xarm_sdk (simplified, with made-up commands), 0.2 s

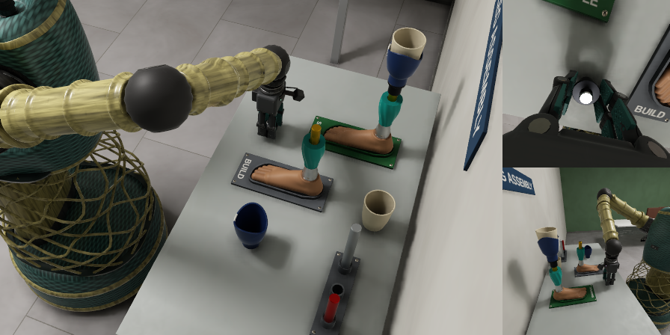R 658 87 37, 0 0 -100, -18 -98 0, 40. Base. Camera 809 -921 1192, -12 59 -80, 98 20 0
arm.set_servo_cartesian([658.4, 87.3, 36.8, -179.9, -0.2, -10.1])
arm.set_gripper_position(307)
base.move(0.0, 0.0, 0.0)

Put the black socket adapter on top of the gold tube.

arm.set_servo_cartesian([659.9, 85.4, 68.6, -180.0, -0.2, -10.2])
arm.set_gripper_position(234)
base.move(-0.1, 0.0, 0.0)
